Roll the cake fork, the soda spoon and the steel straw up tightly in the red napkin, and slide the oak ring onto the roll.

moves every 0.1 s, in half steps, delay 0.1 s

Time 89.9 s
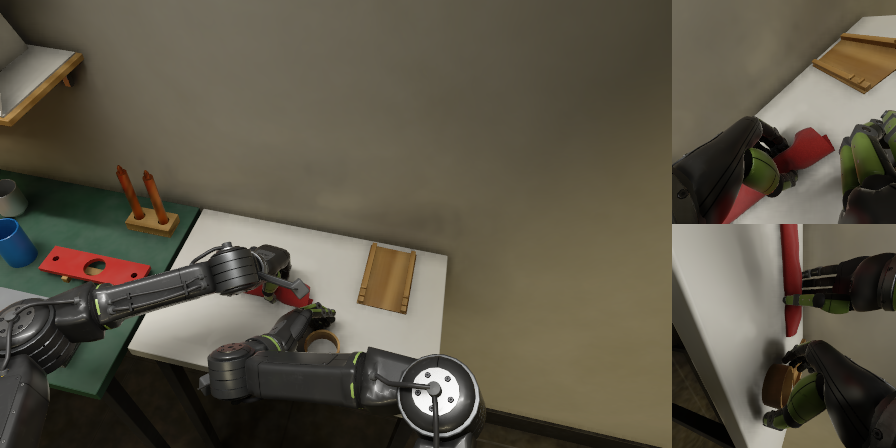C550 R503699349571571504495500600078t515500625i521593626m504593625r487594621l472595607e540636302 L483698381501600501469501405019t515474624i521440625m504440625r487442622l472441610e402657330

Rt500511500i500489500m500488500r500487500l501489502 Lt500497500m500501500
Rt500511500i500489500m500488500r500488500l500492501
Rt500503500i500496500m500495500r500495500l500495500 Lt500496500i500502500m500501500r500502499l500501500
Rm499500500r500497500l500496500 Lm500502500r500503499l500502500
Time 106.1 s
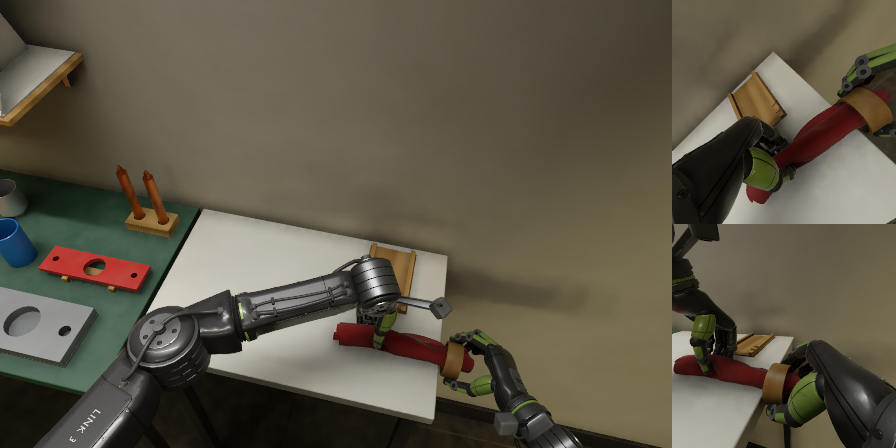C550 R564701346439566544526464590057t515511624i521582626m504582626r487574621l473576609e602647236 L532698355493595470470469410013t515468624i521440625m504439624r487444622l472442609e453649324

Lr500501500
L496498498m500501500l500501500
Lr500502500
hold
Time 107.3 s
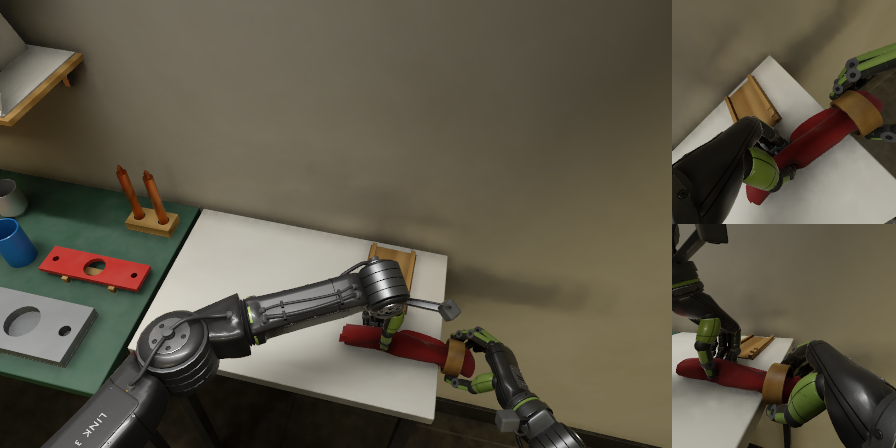C550 R565699347439566544526464590057t515511624i521582626m504582626r487574621l473576609e602646237 L536697354493595470470469410013t515468624i521441625m504440625r487446622l472443609e457649322

R498488502 L518498494t500499500
R498488502 L518496492i500501500
R496484502 L514496494l501501500
R496482500 L506496496
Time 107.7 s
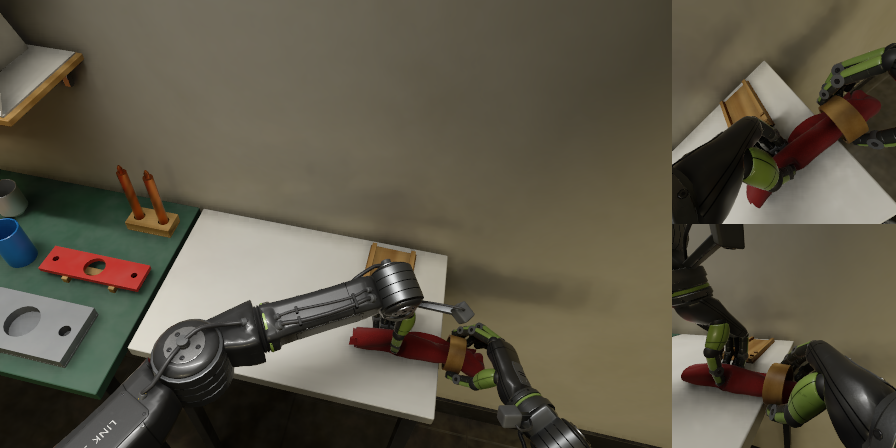C550 R565697347439566544526464590057t515511624i521582626m504582626r487574621l473576609e602644237 L540697353493595470470469410013t515468624i521440626m504440625r487446622l472443609e462649318

R496480498 L500494496m500501501
R494480498 L496492498
R484486500 Lt500499500m500501500
R476492502 L494496498i500501500r500501500l500501500
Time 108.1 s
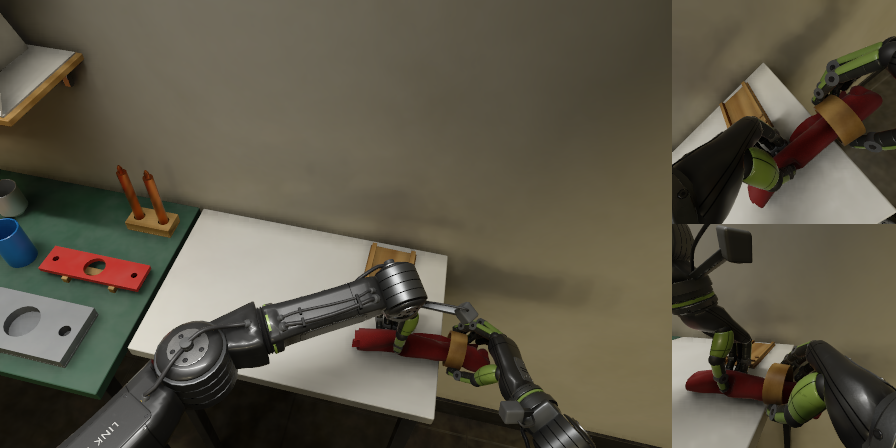C550 R563693347439566544526464590057t515511624i521582626m504582626r487574621l473576609e602642236 L541697353493595470470469410012t515468624i521441626m504441626r487446622l473444609e463648318

R474496504 L494498498t500498500m500501500
R472498504 L492498500
R468498504 Li500501500
R470498502 L494496498i500502500m500501500r500502499l500501500
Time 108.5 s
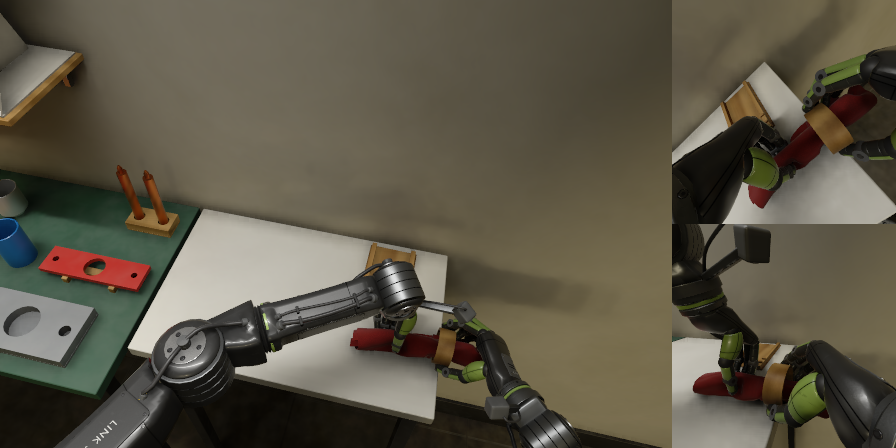C550 R559693349439566544526465590057t515511624i521582626m504582626r487574621l473576609e602646237 L540697353493595470470469410010t515467625i521442626m504442626r487446622l473445609e462648318

R470498502 L494496498t500498500
R472498502 L494496498m500501500l500501500
R470498504e494540504 L494498498t500498500m500501500r500502500l500501500
R470496504 L492498500i500502500m500502500l500501500
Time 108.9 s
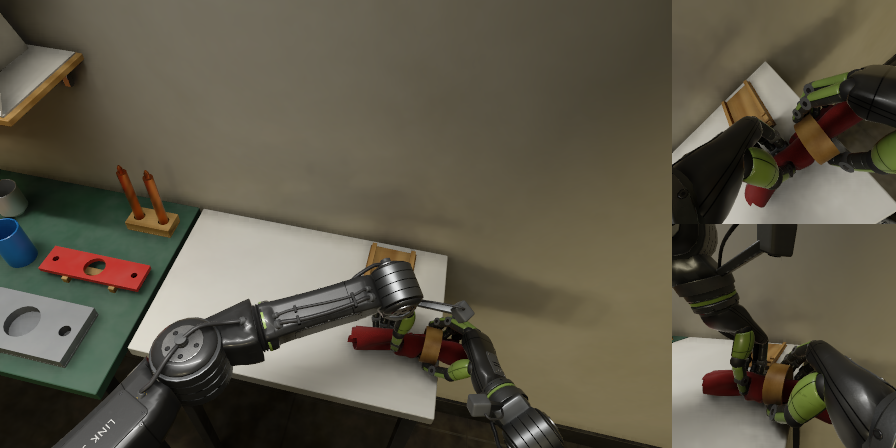C550 R553694349439566544526465590057t515511624i521582626m504582626r487574621l473576609e602656236 L539696353493595470470469410008t515466625i521443626m504443626r487448621l473446609e461648319

R468498504 L488498500t500498499l500502500
R464496506502500498500 L480500500t500497499r501502500
R452496508 L464498504i500502499
R442496510 L446496510m500501500
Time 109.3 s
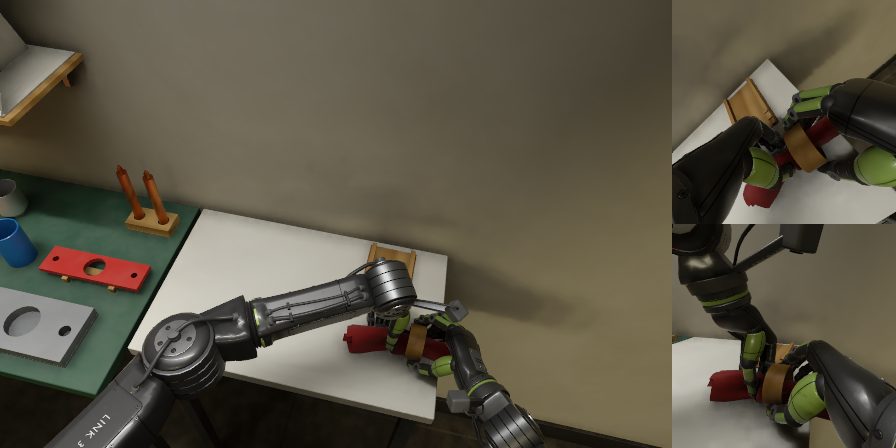C550 R546694351439566544526464590056t515511624i521582626m504582626r487574621l473576609e600663238 L536696353493595470470470410006t515465624i521444626m504444626r487449622l473448609e459648320

R438496512 L438496512e440494530
R436496510 L436498510
R436496510 L436498510
R436496510 L438496510
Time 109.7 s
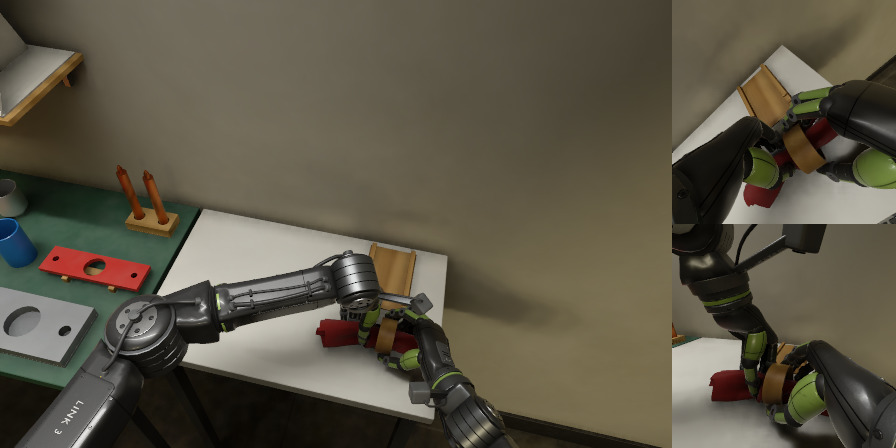C550 R532694354439566544526464590056t515511624i521582626m504582626r487574621l473576609e597672245 L523696356494595470470470410005t515465624i521444625m504445626r488450622l473448609e445648327

R440498510 L440498510
R444500510 L444498508
R460500506 L458500506
R474502502 L474500504
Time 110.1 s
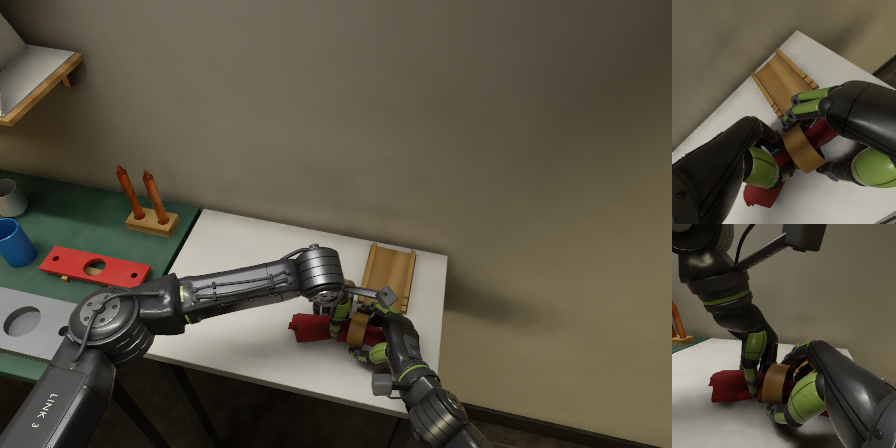C550 R520694356439566544526464590056t515511624i521582626m504582626r487574621l473576609e591679252 L511696359494595470470470410005t515465624i521444625m504445626r488450622l473448609e432649331

R486504500 L486498500
R492502500 L494498498
L496498500
R496502500
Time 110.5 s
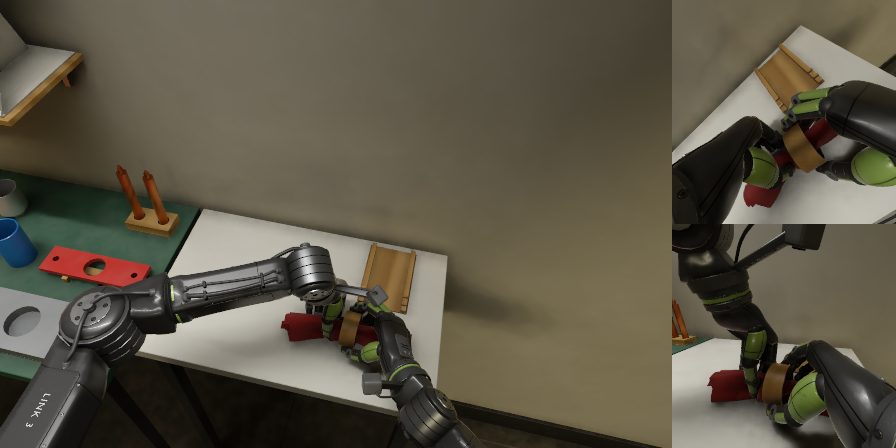C550 R518694357439566544526464590056t515511624i521582626m504582626r487574621l473576609e589681254 L509697359493595470470469410005t515465624i521444625m504445626r488450622l473448609e429650331

hold
Rt501523496i500486498
hold
hold
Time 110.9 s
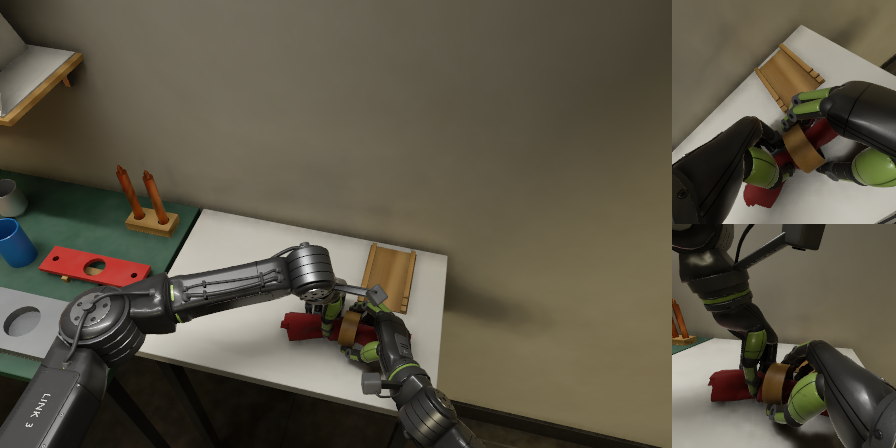C550 R517695357439566544526464590056t516511624i521582625m504582626r487574621l473576609e589681255 L508697359493595470470469410005t515465624i521444625m504445626r488450622l473448609e429650331

Rt500516499i500492500m500496499r500505501l500504500 Lt500504500i500495500m500494500r499493501l498493501
Rt500500501i500503501m500505500r500514501l500510500 Lt500514501i500485501m500483501r499483501l498481501
Rt500490500i500511500m500511499r500517500l500518498 Lt500520500i500480500m500480500r500473500l500474500
Rt499488500i500511500m500511500r500515499l500513498 Lt500516500i500482500r501480499l501480499
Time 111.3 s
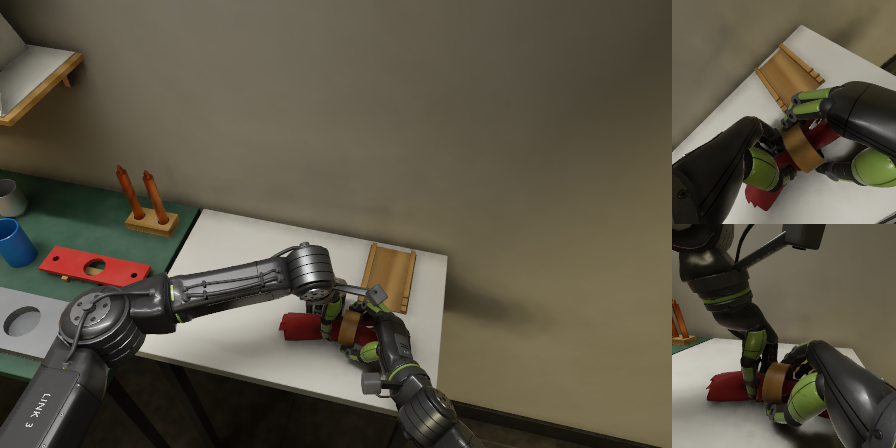C550 R517695357439566544526464590060t516510625i521585626m504585626r487583623l472584609e589681255 L508697359493595470470469410023t515473625i521435626m504434626r487438623l470435611e429650331

Rt499489499i500508499 Lm500489499r501490499l502489499
Rt500496500m500503500l500503499 Li500492500m500492500r500495499l501495499
Ri499500500 Li500493500m501493500
Lt500501500i500493500
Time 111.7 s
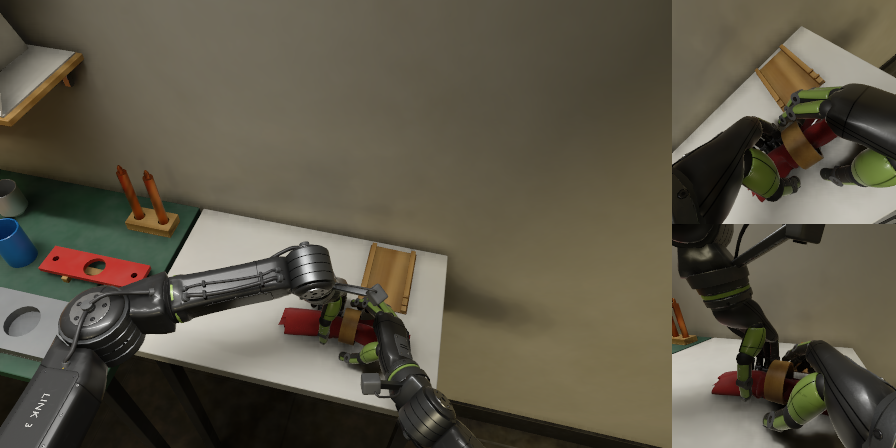C550 R517695357439566544526464590081t515499624i521595625m504595625r487594621l472596607e589682255 L508696359494595470470470410049t515485625i521422625m504421625r488421621l472419609e429649331

Ri500499500 Lr500499500
hold
hold
hold
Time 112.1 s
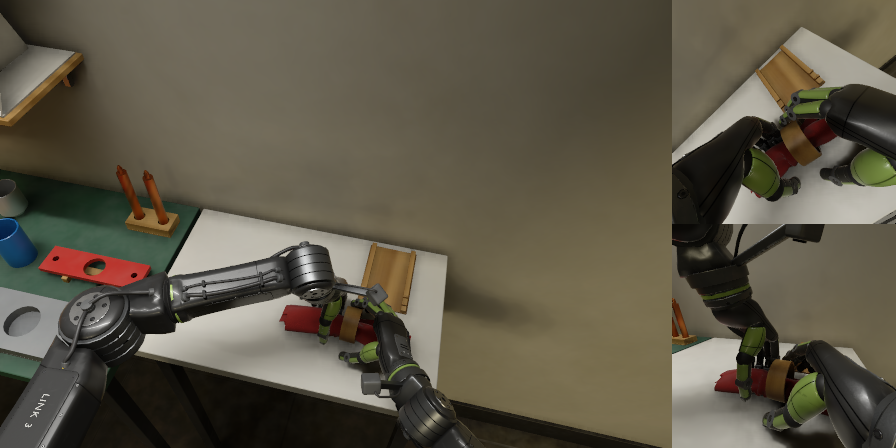C550 R517695357439566544526464590080t515499625i521594625m504595625r487594621l472596607e589682255 L509696359494595470470470410051t515486625i521420625m505419625r488420621l472418609e429649331

L496502498m499499501
L496500498
hold
L496500500i499498500
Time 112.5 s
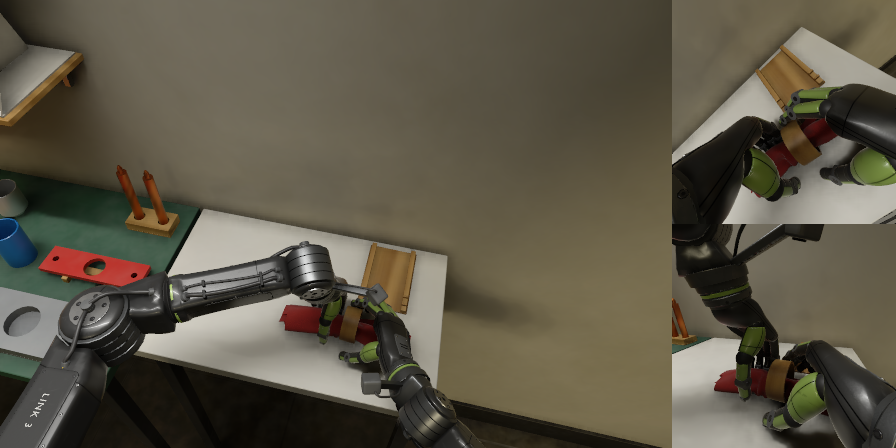C550 R517695357439566544526464590080t515499625i521594625m504595625r487594621l472596607e589682255 L508696359494595470470470410052t515486625i521419625m504419625r488420621l472418609e429649331

L496498500i499499500m499500500
L496496498m500501500
R498490498 L496490498i500501500
R500480496 L496482500i501502500
